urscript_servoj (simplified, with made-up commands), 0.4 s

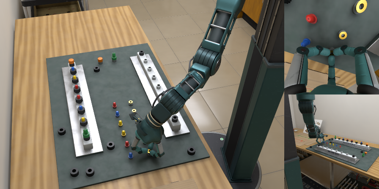R joints -55 32 65 -29 -69 -132, 420 402 880, 0 0 -100, -98 -19 0, 11, tips 0 -13 136, 12 7 136, -12 7 136. Torso joints 751. Base. Camera 468 1140 1804, -2 -75 -66, -100 3 0
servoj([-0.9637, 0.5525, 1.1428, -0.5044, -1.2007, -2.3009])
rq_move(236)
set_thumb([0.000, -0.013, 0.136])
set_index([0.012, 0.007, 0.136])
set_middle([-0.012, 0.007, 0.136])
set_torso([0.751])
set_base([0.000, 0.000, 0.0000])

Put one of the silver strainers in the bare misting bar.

servoj([-0.9643, 0.5507, 1.2011, -0.4949, -1.2509, -2.3294])
rq_move(255)
set_thumb([0.000, -0.011, 0.134])
set_index([0.009, 0.005, 0.133])
set_middle([-0.009, 0.005, 0.133])
set_base([0.000, 0.000, -0.0004])
